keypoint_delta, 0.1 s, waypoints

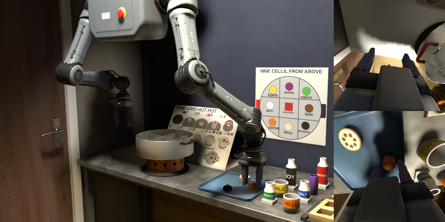R 321 504 1401, 0 100 0, 78 0 -63, 46. L -228 342 1880, 0 100 0, 74 0 -67, 80. Base. Camera 540, 0 15 99, 100 3 0

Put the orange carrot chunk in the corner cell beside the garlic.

R499500500515500488487499510 L501500499498501502498499502 B500500500
